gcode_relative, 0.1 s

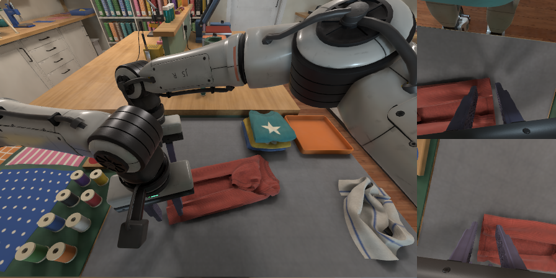R 394 121 869, -17 -5 -98, 25 -97 0, 38. L 285 93 869, 3 1 -100, -26 97 0, 38. Base. Head 0 46. Camera 151 0 1257, 70 0 -72, 0 -100 0

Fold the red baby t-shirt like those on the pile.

T1 G91 G1 X0.3 Y-0.3 Z-3.2
T2 G91 G1 X0.1 Y-0.3 Z-4.2
